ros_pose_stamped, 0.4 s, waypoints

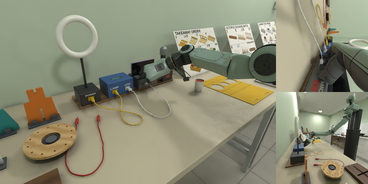R 846 37 42, 74 8 -66, -5 100 6, 0, tips 24 42 128, 24 68 131, 8 54 75, -13 52 67. Camera 228 492 378, 74 -50 -45, -57 -82 -1
pose: {position: {x: 0.8460, y: 0.0373, z: 0.0423}, orientation: {x: -0.009, y: 0.912, z: 0.039, w: 0.409}}
gripper: {position: 0.0001}
thumb: {thumb_x: 0.0243, thumb_y: 0.0420, thumb_z: 0.1284}
index: {index_x: 0.0244, index_y: 0.0683, index_z: 0.1305}
middle: {middle_x: 0.0083, middle_y: 0.0541, middle_z: 0.0752}
ring: {ring_x: -0.0133, ring_y: 0.0519, ring_z: 0.0667}

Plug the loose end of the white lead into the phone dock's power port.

pose: {position: {x: 0.8486, y: 0.0389, z: 0.0412}, orientation: {x: -0.012, y: 0.913, z: 0.035, w: 0.407}}
gripper: {position: 0.0004}
thumb: {thumb_x: 0.0248, thumb_y: 0.0581, thumb_z: 0.1205}
index: {index_x: 0.0275, index_y: 0.0530, index_z: 0.1213}
middle: {middle_x: 0.0083, middle_y: 0.0542, middle_z: 0.0751}
ring: {ring_x: -0.0133, ring_y: 0.0520, ring_z: 0.0666}
